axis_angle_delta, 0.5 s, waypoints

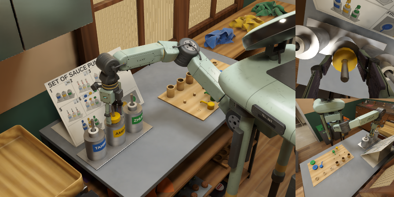R 544 419 144, 0 0 -100, 57 -82 0, 60. Base. Camera -474 836 1042, 69 -40 -60, -51 -86 -3

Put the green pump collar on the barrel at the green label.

position: -0.3 -0.5 2.4; rotation: 0.07 -0.04 1.00 0.3; gripper: 7.0
base: 0.0 0.0 0.0
